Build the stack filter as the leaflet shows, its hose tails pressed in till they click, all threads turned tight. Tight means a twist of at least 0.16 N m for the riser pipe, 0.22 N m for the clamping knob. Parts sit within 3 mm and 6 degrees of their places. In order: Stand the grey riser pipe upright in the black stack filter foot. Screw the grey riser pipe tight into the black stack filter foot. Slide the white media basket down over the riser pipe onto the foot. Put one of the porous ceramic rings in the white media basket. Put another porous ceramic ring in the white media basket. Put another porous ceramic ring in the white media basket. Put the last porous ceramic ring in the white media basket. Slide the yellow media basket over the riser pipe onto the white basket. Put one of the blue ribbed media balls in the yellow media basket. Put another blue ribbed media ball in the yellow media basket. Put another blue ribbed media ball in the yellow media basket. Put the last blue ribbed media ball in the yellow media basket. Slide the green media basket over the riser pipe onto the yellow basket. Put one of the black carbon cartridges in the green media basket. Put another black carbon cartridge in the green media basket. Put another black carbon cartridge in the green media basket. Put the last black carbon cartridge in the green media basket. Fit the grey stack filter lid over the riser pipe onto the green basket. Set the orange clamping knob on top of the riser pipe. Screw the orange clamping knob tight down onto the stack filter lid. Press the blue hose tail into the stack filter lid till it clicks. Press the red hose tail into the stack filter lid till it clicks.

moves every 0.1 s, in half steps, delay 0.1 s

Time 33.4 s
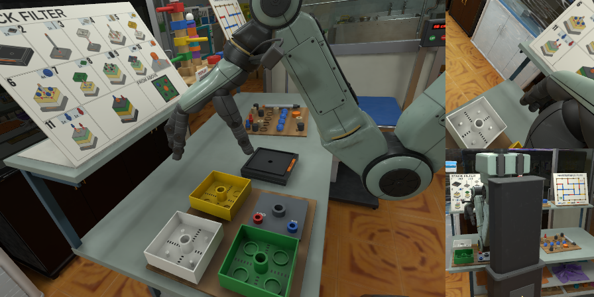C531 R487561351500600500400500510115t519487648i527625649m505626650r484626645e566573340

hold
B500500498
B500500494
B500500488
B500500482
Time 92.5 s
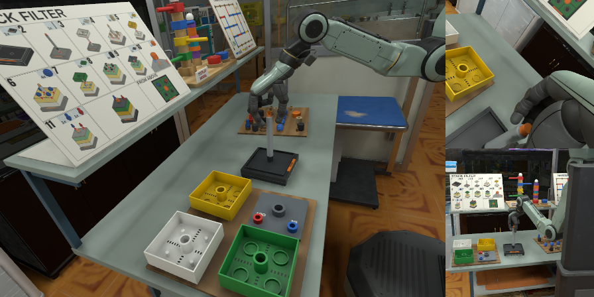C531 R526580419509600499401509512027t520533649i531580650m508579650r487548578e633549416

R500500500498428500500
R500500500498428500500
R500500500500428500500
R500500498500424500500
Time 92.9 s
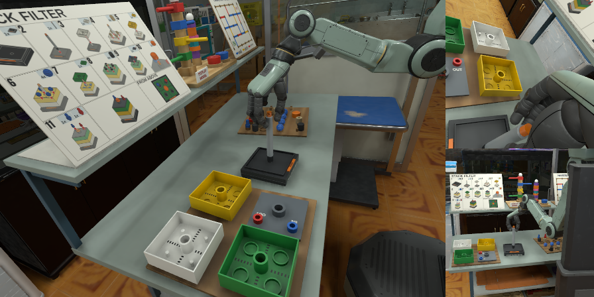C531 R526580419508600504409509459027t520533649i531580650m508579650r487549580e628547421

R500500498500422500500
R500500500500420498500
R500500502500416498500
R500498500498420498500t499502500i500498500m500497500
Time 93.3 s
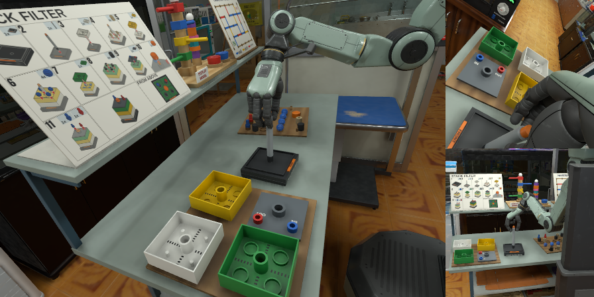C531 R526580419504600509455510411027t520533649i531580650m508579650r487549580e613538426

R500498500500432498500t499503500i500497500
R500498500500452500500t500504500i500496500m500495500
R502500500500476500500t500504500i500496500m500495500
R502500500t500504500i500496500m500495500
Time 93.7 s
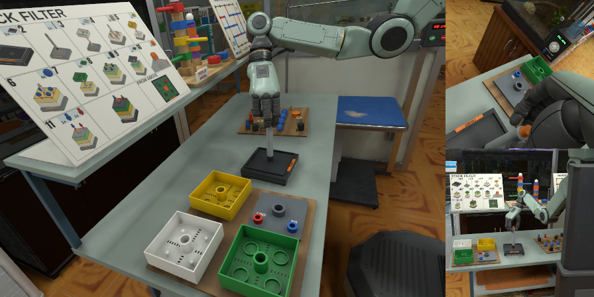C531 R526580419500600509496509400021t519536649i531577650m508576650r487549580e605533428

Rt500504500i500496500m500495500
R500500500t500499500i500496500m500501500
Ri500496501
Ri500496501
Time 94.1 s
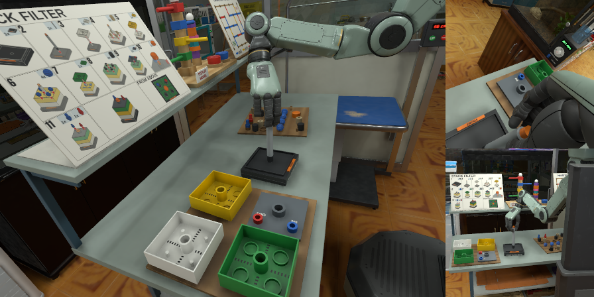C531 R526580419500600509499509400015t519538649i531572650m508572650r487549580e605532428

Ri500495500
Ri500493499
Rt500504499i499497498m500498499r500500499
Rt501507499i499497499m500497499r500500497
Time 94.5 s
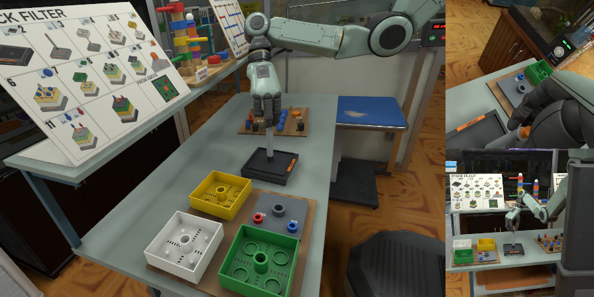C531 R526580419500600509499509400014t519537649i531567651m508574650r487549580e605532428

Ri499498499r500500496
R500498502500512500500i499496499m500497499
R500500500500534500500t500506498i499495498r500500497
R500500500500556500500t501507498i499494498m499496498r500500497
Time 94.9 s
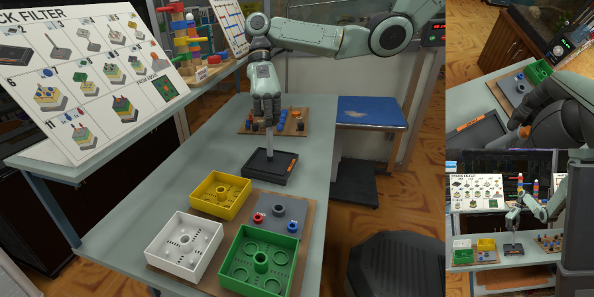C531 R526580419500600509495509401012t519539649i531568650m508573650r487549576e606533428

R500500500500574500500t501508498m499495498r500500497
R498498502500582500500t502509497i499494498r500500497
R498498502500582502500t502511497m500494498r500501497
R500500502500580502500i498493497r500501497
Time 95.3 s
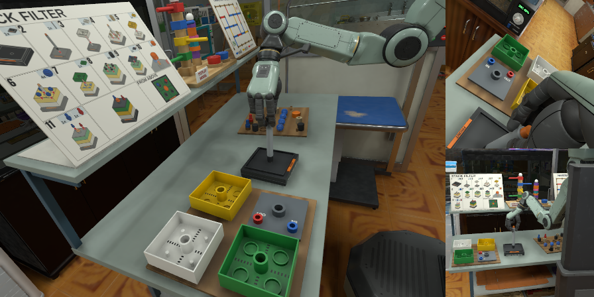C531 R526580419505600508447509416011t519540648i531567650m508573649r487549573e617541426

R500498502500578502500r500501497
R500498502500574500500
R500498502500572500500t502509497r500501498
R501498504500572502500r500502499
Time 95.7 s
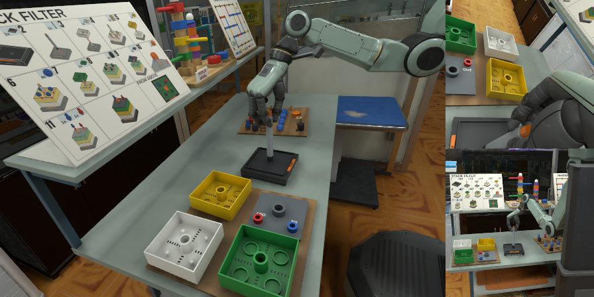C531 R526580419508600504409509460010t519541648i531567650m508573650r487550569e628547421

R501498504500572502500
R503498504502570500500
R503498504502570498500
R501500504500570498500
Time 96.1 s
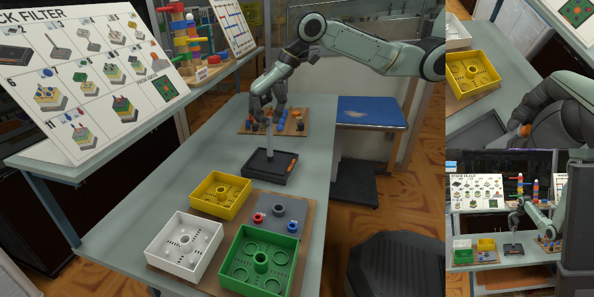C531 R526580419508600499401508513010t519541648i531568650m508573650r487552568e633549416

R503500504500572500500
R505500503502574500500
R505500503502574498500
R505500503499576496500
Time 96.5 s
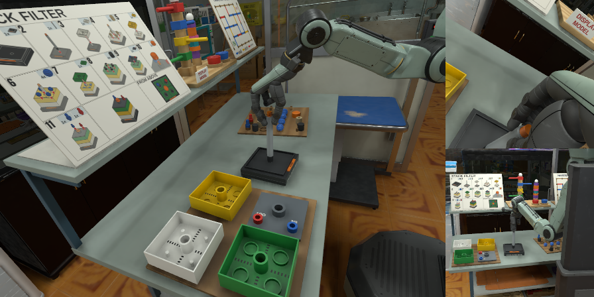C531 R525580419505600494422508563010t520541648i531567650m508572649r487552568e631548412

R505500503499578496500
R504500501502572498500
R506500501502562498500
R507498503501538496500
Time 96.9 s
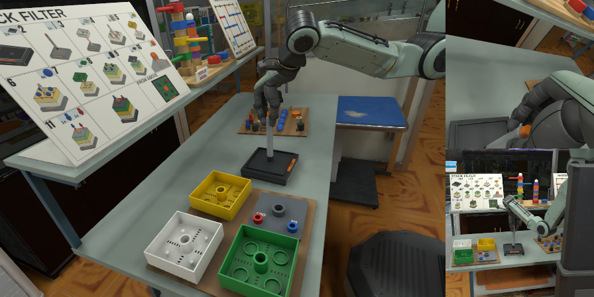C531 R525580419501600492468508594010t520540648i531567650m508572649r487552568e621544408

R507498503499514496500
R506498501500504498500
hold
hold
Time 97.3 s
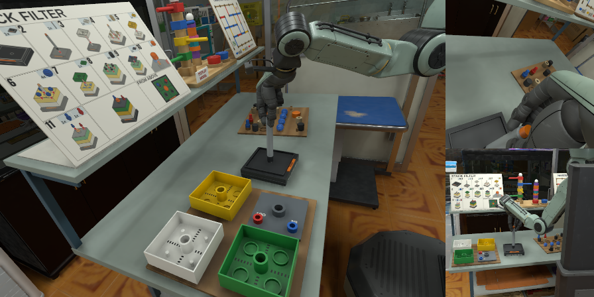C531 R525580419500600492485508599010t520540648i531567650m508572649r487552568e617541407

R502498500500500500500
hold
hold
hold
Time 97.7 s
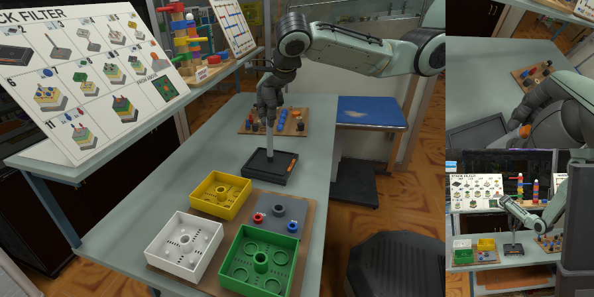C531 R525580419499600492486508599010t520540648i531567650m508572649r487552568e617541406

R500500500500500500500
hold
R502498500
Rt500510497r500500499
hold
